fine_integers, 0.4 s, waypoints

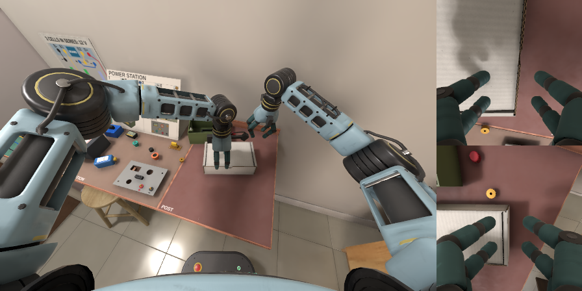R 568 -163 944, 9 6 -99, 1 -100 -6, 32, tips 18 -24 131, 19 24 131, -19 24 131, -19 -24 131. L 466 -9 899, -6 -1 -100, -100 -4 6, 52, tips 19 38 131, 19 -31 131, -19 -33 130, -19 38 131. Base. Camera 133 -1 1368, 65 1 -76, 1 -100 0
56822,-16271,94401,-30752,-127,-1354,3174,1844,-2384,13104,1857,2411,13135,-1857,2397,13085,-1857,-2398,13107,46554,-933,89906,22314,-21472,-558,5235,1866,3770,13110,1857,-3085,13059,-1857,-3268,13037,-1857,3769,13148,0,0,0

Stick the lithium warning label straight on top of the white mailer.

56165,-17157,94268,-31369,-26,-1099,3217,1844,-2411,13154,1857,2445,13142,-1857,2443,13157,-1857,-2405,13173,46570,7314,95037,27109,-14993,1764,5845,1866,3748,13109,1857,-3771,13159,-1857,-3780,13137,-1857,3806,13148,11,0,1
